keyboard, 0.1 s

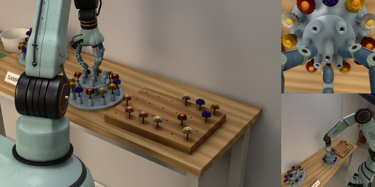R -178 732 1544, 4 100 0, -43 2 90, 37, tips 0 -27 146, 23 13 146, -23 13 146. Base. Camera 1713, 0 48 88, 100 1 0

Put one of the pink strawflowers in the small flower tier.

> d10 r9 s10 j1 z3
